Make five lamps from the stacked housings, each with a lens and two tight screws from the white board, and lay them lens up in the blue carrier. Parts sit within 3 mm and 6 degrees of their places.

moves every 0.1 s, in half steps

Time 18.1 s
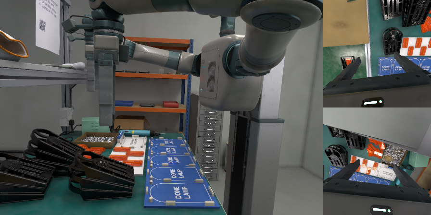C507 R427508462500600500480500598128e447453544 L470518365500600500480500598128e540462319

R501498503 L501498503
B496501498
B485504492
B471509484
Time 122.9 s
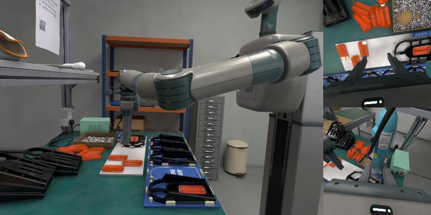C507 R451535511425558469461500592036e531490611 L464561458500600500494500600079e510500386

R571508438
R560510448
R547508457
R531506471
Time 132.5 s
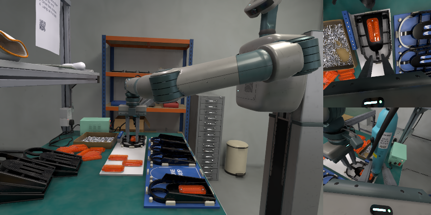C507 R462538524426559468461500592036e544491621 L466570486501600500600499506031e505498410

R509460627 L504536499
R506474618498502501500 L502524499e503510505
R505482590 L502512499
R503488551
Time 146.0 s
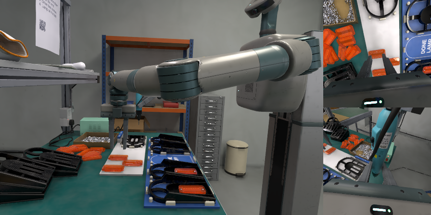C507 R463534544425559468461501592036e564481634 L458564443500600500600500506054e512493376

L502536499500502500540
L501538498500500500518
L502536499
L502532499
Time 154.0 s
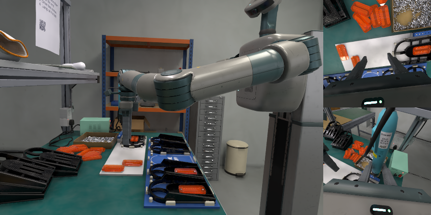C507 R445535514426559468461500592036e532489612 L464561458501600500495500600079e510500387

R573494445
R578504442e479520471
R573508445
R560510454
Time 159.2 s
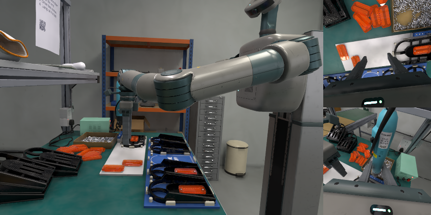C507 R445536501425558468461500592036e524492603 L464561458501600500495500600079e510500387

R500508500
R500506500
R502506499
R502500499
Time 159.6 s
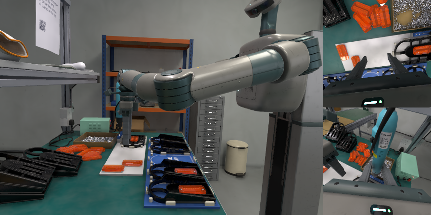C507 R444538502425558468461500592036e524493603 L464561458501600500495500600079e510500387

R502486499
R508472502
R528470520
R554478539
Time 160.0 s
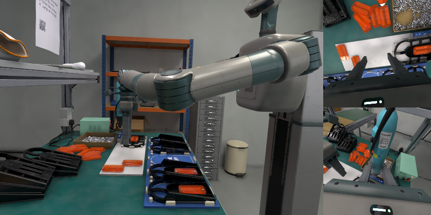C507 R445535503425558468461500592036e525491604 L464561458501600500495500600079e510500387

R574494555
R580506563
R574514557
R560514545
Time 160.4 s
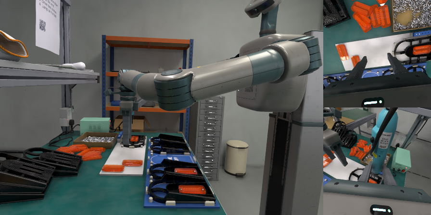C507 R458536513425558468461500592036e535491615 L464561458501600500495500600079e510500387

R538512527
R520510512
R508508502
R504506499
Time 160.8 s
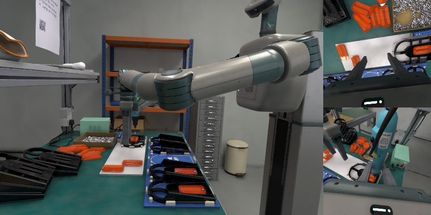C507 R462538517425558468461500592036e540492618 L464561458501600500495500600079e510500386

R502504499
R502502499
hold
hold
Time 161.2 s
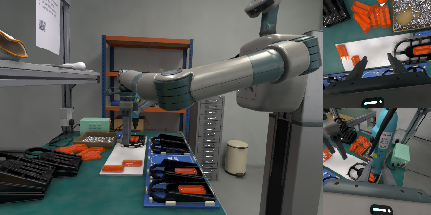C507 R462540517425558468461500592036e540493618 L464561458501600500495500600079e510500387

hold
R502500499 L502498509500516500460
R502506499 L503500519500534500460
R502510499 L505500536500562500460
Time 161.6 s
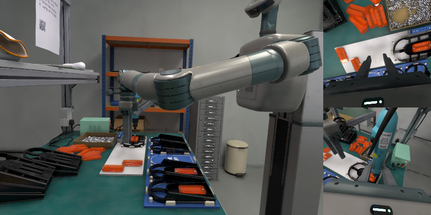C507 R462541517425558468461500592036e540493618 L464561460501600500507500600037e510500388

R502510499 L507502552500584500485
R504508499 L509502560502600501500
R504508499 L508504564502606501500
R504508499 L508504564502608501500e485482554
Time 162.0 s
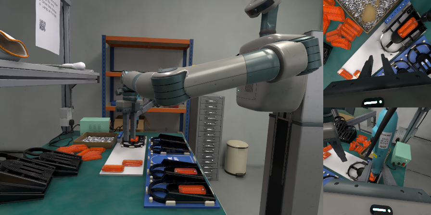C507 R462543517425558468461500592036e540495618 L465562471501600500561500579031e507498395

R504510499 L509504567499608502500
R502514499 L508502564499606502500
R502514499 L506502562500602500500
R502512499 L505502551500586500500
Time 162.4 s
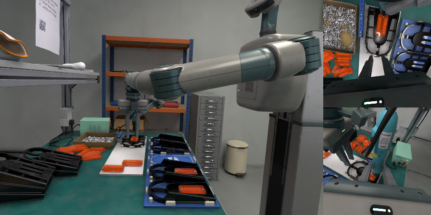C507 R462544517425557468461500592036e541496618 L466563482500600499596500528031e505495405

R502510499 L504502538502564501500
L503500521502536501500
L502500509502516501500
hold
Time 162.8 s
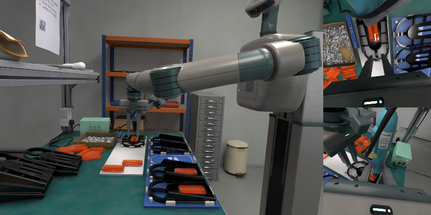C507 R462544517424557468461500592036e541496618 L467563486500600500600500506031e505495410

L501498498
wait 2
R502490499 L499512498
R501470504 L497528497
R504452532e517454523 L499540498
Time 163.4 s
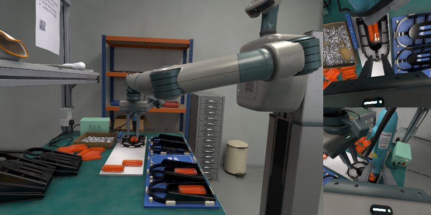C507 R462544517425558468461500592036e541495618 L466565486500600500600500506031e505496410

R505440566 L502542499
R509446606 L504540499
R509460627 L504536499
R508474618498502501500 L502524499
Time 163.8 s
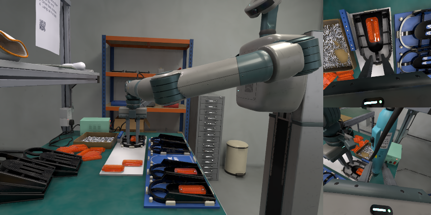C507 R463536532425558468461500592036e553485628 L466573486500600500600500506031e506500411

R505482590
R503488551
hold
hold
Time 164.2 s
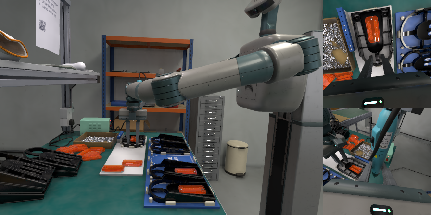C507 R463534544425558468461501592036e564482634 L466574486500600500600500506031e506501411

hold
L502498499500500500469
hold
hold
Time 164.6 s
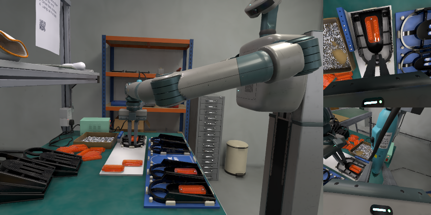C507 R463534544425558468461501592036e564482634 L466574486500600500600500506013e506501411

hold
L502494499
L502474499e495482503
L503450497500502500500
L509422490500510500500
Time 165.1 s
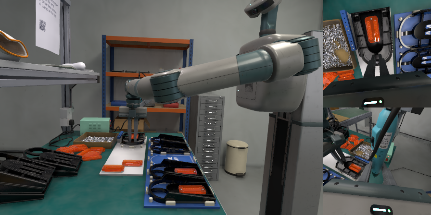C507 R463534545425558468461501592036e564482634 L466570486500600500600500505013e506499410

L518412478500522500500
L534430459500544500500
L547462442500562500500
L554488432500574500500
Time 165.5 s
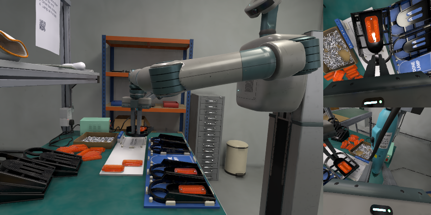C507 R463534544425558468461501592036e564482634 L471559479499600499598501478013e505493402

L557496428501578498500e514494417
L559498429501578498500e516490419
L559498429501578498500
L559498427501580498500
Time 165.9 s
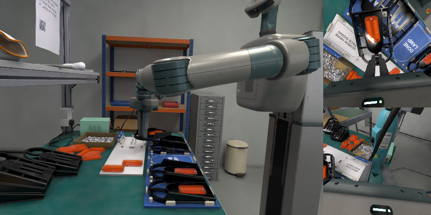C507 R463534544425558468461501592036e564482634 L481559466499600500577501436013e508491387

L559498427499580498500
L559498427501580498500
L559500429500578500500
L559500429500578500500
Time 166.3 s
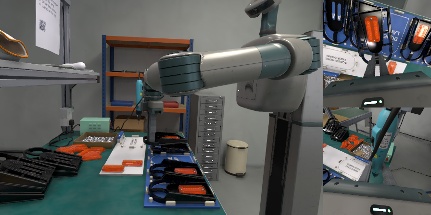C507 R463534544425558468461501592036e564482634 L491559454499600500538501407013e512490373

L553504434500572500500
L541518449499556498500
L528532466499534498500
L515530483499516498500
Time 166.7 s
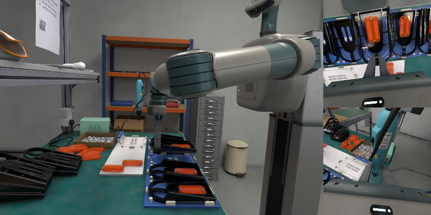C507 R463534544425558468461501592036e564482634 L497563446500600500508500400013e517490364

hold
hold
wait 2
L502512499
L502528499
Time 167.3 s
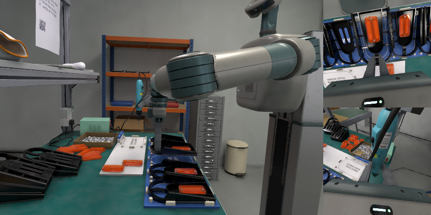C507 R463534544425558468461501592036e564482634 L497564445500600500506500400013e518492363

L504540499502500499500
L502542499
L503536497
L502530499
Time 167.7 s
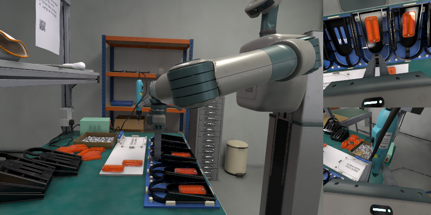C507 R463534544425558468461501592036e564482634 L497572445501600500506500400013e519496363

L502516499
hold
L502500499
hold
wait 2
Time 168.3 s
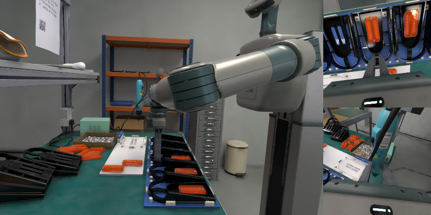C507 R463534544425558468461501592036e564482634 L497574445500600500506500400013e519498363

L502500499500500500518
hold
hold
hold
L502494499
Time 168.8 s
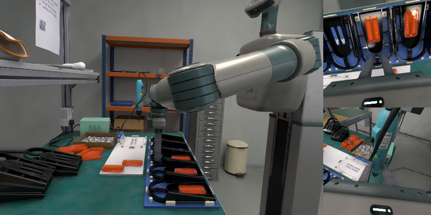C507 R463534544425558468461501592036e564482634 L497575445500600500506500400031e519498363

L502478499
L502456501
L501432511e486460507
L501420527e475450524
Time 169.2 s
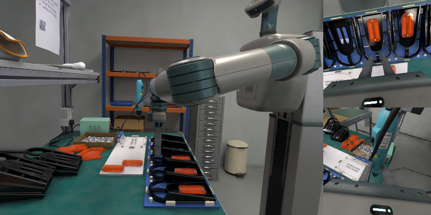C507 R463534544425558468461501592036e564482634 L497567446500600500506500400031e518494363

L499438566
L495464602
L494488629500502500500
L494500629
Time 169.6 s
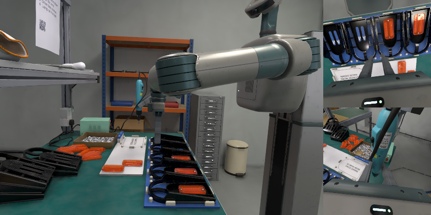C507 R463534545425558468462501592036e564482634 L496561464501600500506500400031e511490377

L498520601
L499538564
L500548529
L502550509
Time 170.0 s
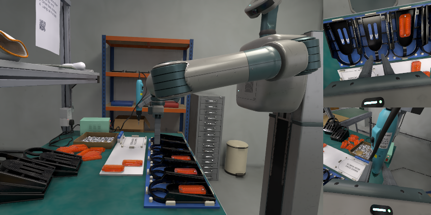C507 R463534544425558468461501592036e564482634 L496567475501600500506500400031e507494391

L502548501
L502542499
L502526499
L502512499
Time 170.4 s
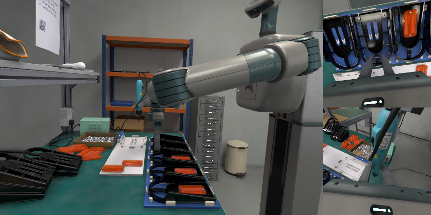C507 R463534544425558468461501592036e564482634 L496574475501600500505500400031e508499391

hold
hold
hold
L502498499500500500469
hold
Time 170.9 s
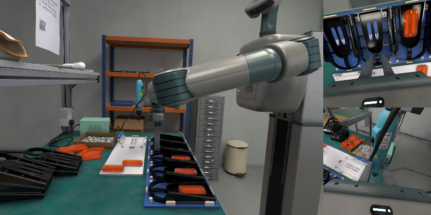C507 R463534544425558468461501592036e564482634 L496574475500600500505500400015e508499391

hold
hold
L502486499
L502464499
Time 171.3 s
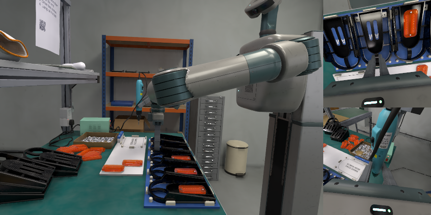C507 R463534544425558468461501592036e564482634 L496574475500600500505500400013e508499391

L498436499499494502500
L491414502500486500500
L482420505500468500500
L468446512500448500500
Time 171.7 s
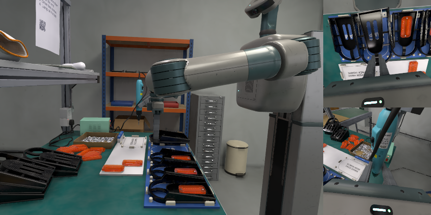C507 R463534544425558468461501592036e564482634 L494561476500600500517500401013e507492392

L457476513500432500500
L450492516500424500500
L450498516500420500500
L450498516501420502500e496504530
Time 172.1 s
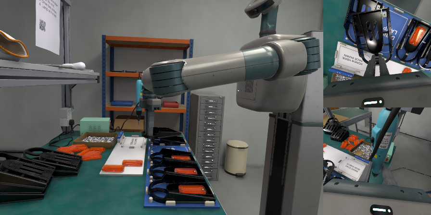C507 R463534544425558468461501592036e564482634 L485559479501600500559500419013e506492396

L450498516501420502500e496502530
L450498516501422502500e496502532
L450498516500422500500e496506536
L450498516500422500500e496504538
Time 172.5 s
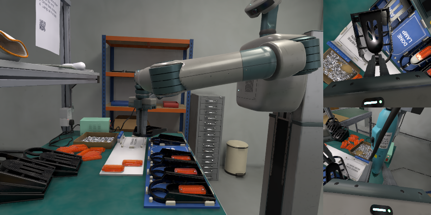C507 R463534544425558468461501592036e564482634 L476560482500600500590500456013e505493401

L450498516500422500500
L452498516501424502500
L461508512501436502500
L473526507501454502500
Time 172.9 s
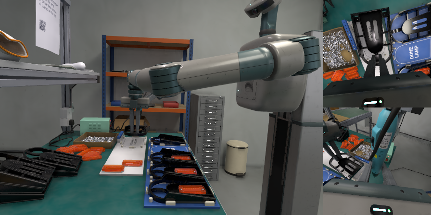C507 R463534544425558468461501592036e564482634 L468561485500600500600500497013e505493407

L487532503499474502500
L496522501
L500506500
hold
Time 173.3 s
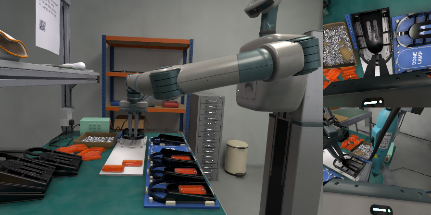C507 R463534544425558468461501592036e564482634 L466564486499600500600501505013e505496409

hold
L503512497502500499500
L503526497
L503538497
L501540498
